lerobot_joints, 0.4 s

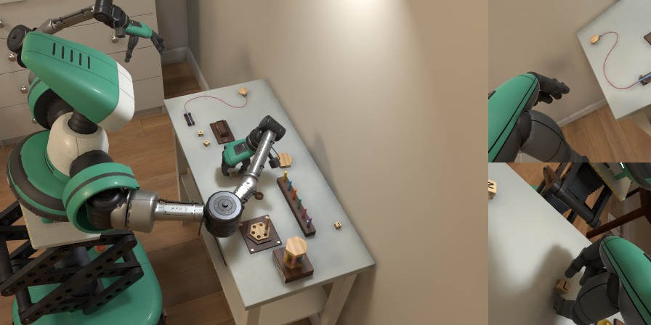R joints 104 33 -83 78 121 -105 -122, 525 -111 20, 4 17 -98, -98 20 0, 17, tips 15 25 125, 15 69 126, 6 44 74, -10 40 66, -21 39 60. L joints 124 102 -64 136 96 -89 33, 406 335 203, -1 1 -100, -100 2 1, 96, tips 15 12 123, 21 -106 124, 4 -106 125, -13 -107 122, -28 -104 102. Torso joints 93. Base. Camera 27 -1034 1298, 32 56 -76, 89 -45 4
{"right_j1.pos": 104.1, "right_j2.pos": 33.4, "right_j3.pos": -82.8, "right_j4.pos": 77.8, "right_j5.pos": 120.7, "right_j6.pos": -105.2, "right_j7.pos": -122.3, "right_grip.pos": 17, "right_thumb_x.pos": 15.1, "right_thumb_y.pos": 24.6, "right_thumb_z.pos": 124.6, "right_index_x.pos": 15.4, "right_index_y.pos": 69.1, "right_index_z.pos": 125.5, "right_middle_x.pos": 6.2, "right_middle_y.pos": 43.6, "right_middle_z.pos": 74.2, "right_ring_x.pos": -9.8, "right_ring_y.pos": 40.3, "right_ring_z.pos": 66.1, "right_little_x.pos": -21.3, "right_little_y.pos": 39.2, "right_little_z.pos": 59.9, "left_j1.pos": 123.6, "left_j2.pos": 102.1, "left_j3.pos": -64.0, "left_j4.pos": 135.6, "left_j5.pos": 95.8, "left_j6.pos": -88.6, "left_j7.pos": 33.4, "left_grip.pos": 100, "left_thumb_x.pos": 15.1, "left_thumb_y.pos": 12.0, "left_thumb_z.pos": 123.1, "left_index_x.pos": 21.1, "left_index_y.pos": -105.7, "left_index_z.pos": 124.2, "left_middle_x.pos": 4.0, "left_middle_y.pos": -106.2, "left_middle_z.pos": 125.3, "left_ring_x.pos": -12.5, "left_ring_y.pos": -106.9, "left_ring_z.pos": 121.6, "left_little_x.pos": -28.1, "left_little_y.pos": -104.4, "left_little_z.pos": 102.2, "t1.pos": 93.3, "forward.pos": 0.0, "left.pos": 0.0, "turn_left.pos": 0.0}

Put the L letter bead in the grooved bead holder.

{"right_j1.pos": 103.9, "right_j2.pos": 33.7, "right_j3.pos": -82.8, "right_j4.pos": 78.0, "right_j5.pos": 120.6, "right_j6.pos": -105.1, "right_j7.pos": -122.3, "right_grip.pos": 6, "right_thumb_x.pos": 15.1, "right_thumb_y.pos": 31.6, "right_thumb_z.pos": 124.6, "right_index_x.pos": 15.4, "right_index_y.pos": 62.1, "right_index_z.pos": 125.6, "right_middle_x.pos": 6.1, "right_middle_y.pos": 44.2, "right_middle_z.pos": 74.0, "right_ring_x.pos": -9.2, "right_ring_y.pos": 40.0, "right_ring_z.pos": 65.8, "right_little_x.pos": -21.0, "right_little_y.pos": 39.2, "right_little_z.pos": 60.0, "left_j1.pos": 123.6, "left_j2.pos": 102.2, "left_j3.pos": -64.0, "left_j4.pos": 135.6, "left_j5.pos": 95.8, "left_j6.pos": -88.6, "left_j7.pos": 33.4, "left_grip.pos": 100, "left_thumb_x.pos": 15.1, "left_thumb_y.pos": 12.0, "left_thumb_z.pos": 123.1, "left_index_x.pos": 21.1, "left_index_y.pos": -105.7, "left_index_z.pos": 124.2, "left_middle_x.pos": 4.0, "left_middle_y.pos": -106.2, "left_middle_z.pos": 125.3, "left_ring_x.pos": -12.5, "left_ring_y.pos": -106.9, "left_ring_z.pos": 121.6, "left_little_x.pos": -28.1, "left_little_y.pos": -104.4, "left_little_z.pos": 102.2, "t1.pos": 93.4, "forward.pos": 0.0, "left.pos": 0.1, "turn_left.pos": 0.0}
